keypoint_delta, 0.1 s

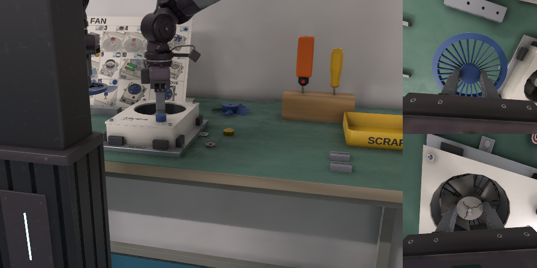R -101 288 1059, 0 100 0, 11 0 -99, 48. L -314 220 1113, 0 100 0, 100 0 -7, 37. Base. Camera 337, 0 31 95, 100 0 0

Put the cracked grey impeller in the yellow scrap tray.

R501501500500499491496499511 L500500500490500502509500500 B500500500
